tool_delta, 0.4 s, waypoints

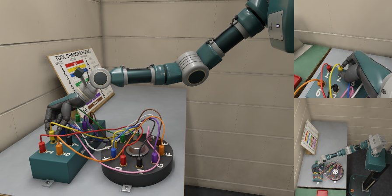R -285 304 561, -14 80 -58, -98 -1 22, 2, tips 16 35 124, 16 58 126, 7 45 63, -10 43 55, -22 42 51. Base. Camera 404, 0 32 95, 100 -1 0

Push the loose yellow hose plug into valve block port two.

R490497510500500500498t502528487i505471486m500500500r500500501l500500499 B500500500
